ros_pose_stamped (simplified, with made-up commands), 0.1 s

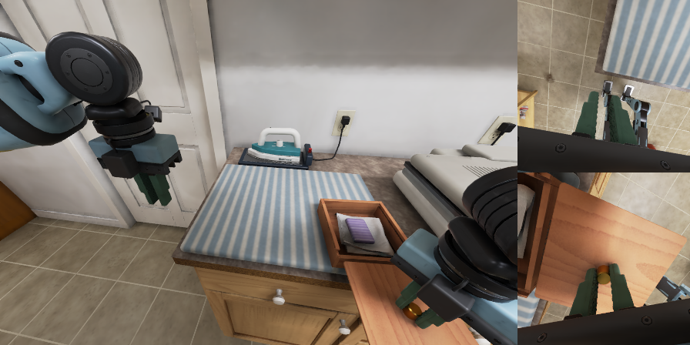R 349 -209 947, 0 0 -100, -78 -63 1, 17. L 431 236 1043, -1 0 -100, -1 -100 0, 15. Base. Head 8 35. Camera 220 13 1270, 81 12 -58, 15 -99 0
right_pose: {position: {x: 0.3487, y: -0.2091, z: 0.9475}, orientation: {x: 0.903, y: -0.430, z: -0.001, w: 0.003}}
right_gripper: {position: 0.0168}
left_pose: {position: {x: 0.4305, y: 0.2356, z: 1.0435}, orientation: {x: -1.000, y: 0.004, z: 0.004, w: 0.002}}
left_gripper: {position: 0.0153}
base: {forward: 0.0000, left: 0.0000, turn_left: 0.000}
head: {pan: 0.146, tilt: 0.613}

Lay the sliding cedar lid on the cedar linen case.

right_pose: {position: {x: 0.3535, y: -0.2074, z: 0.9475}, orientation: {x: 0.903, y: -0.430, z: 0.000, w: 0.003}}
right_gripper: {position: 0.0000}
left_pose: {position: {x: 0.4306, y: 0.2357, z: 1.0432}, orientation: {x: -1.000, y: 0.004, z: 0.004, w: 0.002}}
base: {forward: 0.0002, left: 0.0001, turn_left: 0.000}
head: {pan: 0.148, tilt: 0.611}
